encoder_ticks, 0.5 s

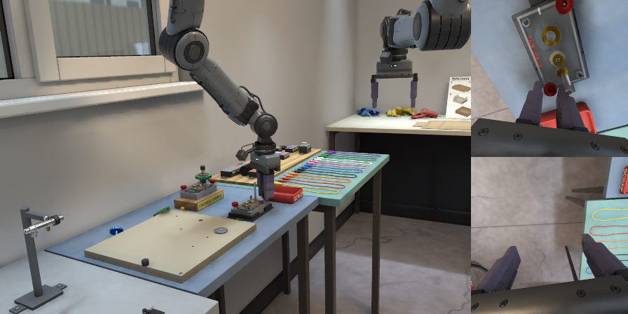R joints 16 -5 -17 81 -1 -98 19, 508 -95 1099, 0 0 -100, 0 100 0, 94. L joints 4 20 -29 61 -32 -51 16, 346 251 851, 0 1 -100, 63 78 0, 24. Torso joints 763. Base. Camera -828 -188 1239, 89 40 -21, 40 -91 -6
2233,1989,1856,2965,2038,937,2259,94,2099,2277,1719,2744,1684,1469,2233,24,763,0,0,2048

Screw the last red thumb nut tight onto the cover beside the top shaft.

2233,1989,1856,2965,2038,937,2259,94,2093,2282,1720,2751,1684,1470,2234,0,763,0,0,2048
